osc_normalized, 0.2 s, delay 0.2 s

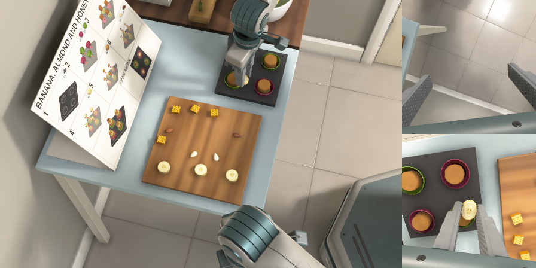R 506 -448 75, 1 0 -100, 74 67 1, 25. L 688 78 260, 0 0 -100, 0 100 0, 128. Base. Camera 802 283 1307, -10 -44 -89, -96 27 -2

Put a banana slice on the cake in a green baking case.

[-0.154, -0.088, -0.017, 0.000, 0.000, 0.000, 0.63, 0.000, 0.000, 0.000, 0.000, 0.000, 0.000, -1.00, 0.000, 0.000, 0.000]
